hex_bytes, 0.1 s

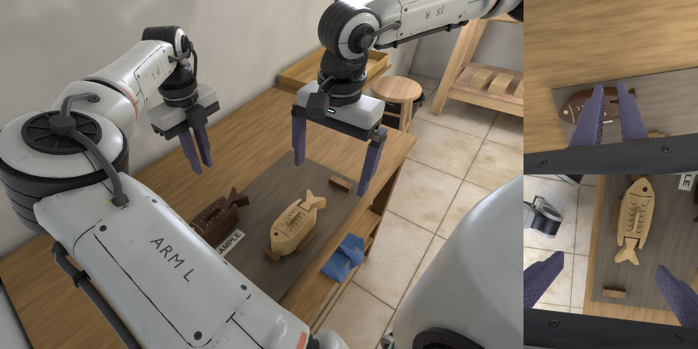R 103 392 393, 0 100 0, -76 0 65, 128. L -167 422 470, 0 100 0, 67 0 75, 18. Base. Camera 576, -5 70 71, 100 7 0

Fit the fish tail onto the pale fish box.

done
